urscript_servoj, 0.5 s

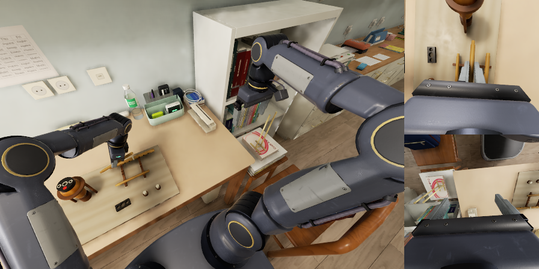R joints -14 -9 -25 95 -23 90 -11, 318 -387 1102, 0 0 -100, 0 100 0, 110. L joints -18 53 4 78 -48 76 -46, 536 134 877, 0 45 -89, 100 0 0, 10. Torso joints 468. Base. Camera 40 -39 1479, 57 -32 -76, -49 -87 0
servoj([-0.2477, -0.1527, -0.4300, 1.6541, -0.4061, 1.5628, -0.1890]) # right
rq_move(0) # right
servoj([-0.3174, 0.9283, 0.0622, 1.3600, -0.8291, 1.3274, -0.7977]) # left
rq_move(231) # left
set_torso([0.468])
set_base([0.000, 0.000, 0.0000])

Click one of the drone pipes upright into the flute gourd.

servoj([-0.0468, 0.6383, 0.2090, 1.4338, -0.5817, 1.2384, -1.1045]) # left
rq_move(255) # left
set_base([0.000, 0.000, -0.0001])
